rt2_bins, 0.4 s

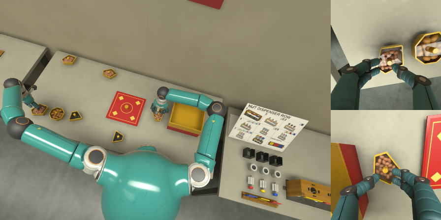R 468 -29 64, -1 -1 -100, 18 98 -1, 26, tips 0 -22 145, 12 21 146, -12 21 147. L 366 721 66, -1 1 -100, -39 -92 -1, 25, tips 0 22 146, 12 -21 146, -12 -20 146. Base. Camera -77 30 1208, 44 -8 -89, 11 -98 14

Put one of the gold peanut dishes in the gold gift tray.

0 128 128 128 128 128 128 203 128 128 128 128 128 128 128 128 128 123 123 123 128 128 128 228 128 122 128 128 133 128 128 133 128 128 128 128
